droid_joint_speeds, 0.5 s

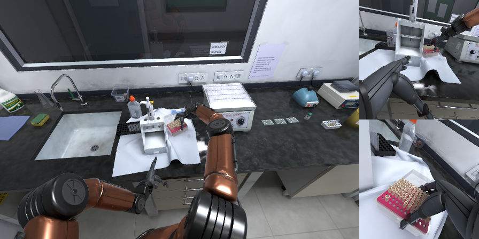R joints 71 79 56 42 -39 37 -26, 502 -605 59, 9 30 -95, 93 -36 -3, 81, tips 12 -11 103, 18 84 106, 3 89 105, -11 89 102. L joints -28 87 5 101 -30 -50 49, 324 -296 81, -34 -78 -53, -92 40 0, 81, tips -3 23 95, 23 -124 78, 3 -129 86, -14 -117 87. Torso joints 281. Camera 32 -63 813, 46 -54 -70, -76 -65 0

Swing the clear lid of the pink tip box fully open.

[0.01, 0.07, 0.09, -0.10, 0.05, 0.07, -0.12, 0.14, 0.000, 0.000, 0.000, 0.000, 0.000, 0.000, 0.000, 0.000, 0.000, 0.000, 0.000, 0.000, 0.00, 0.00, 0.00, 0.00, 0.00, 0.00, 0.00, 0.00, 0.000, 0.000, 0.000, 0.000, 0.000, 0.000, 0.000, 0.000, 0.000, 0.000, 0.000, 0.000, 0.000]
